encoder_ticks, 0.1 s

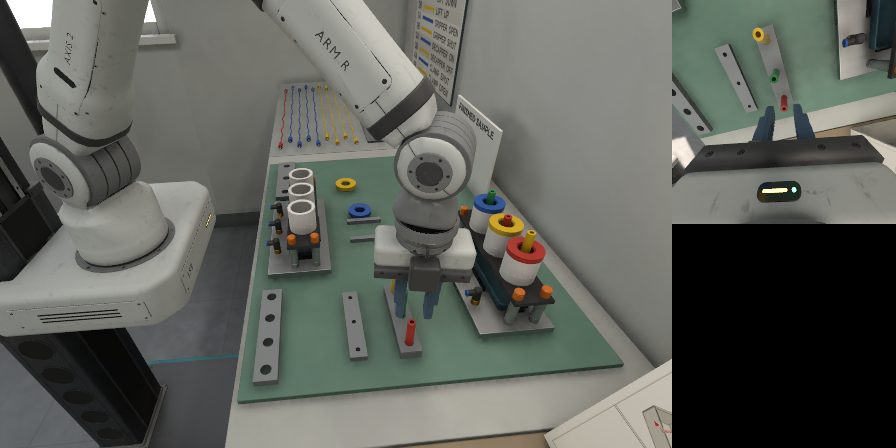R joints 25 31 105 0 44 -105, 531 -220 918, 0 0 -100, 98 -18 0, 26. Torso joints 488. Base. Camera 416 -538 1302, 4 80 -59, 100 -7 -3
2334,2398,3248,2052,2547,852,26,488,0,0,2048

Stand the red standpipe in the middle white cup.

2335,2401,3245,2050,2545,854,26,488,0,0,2048
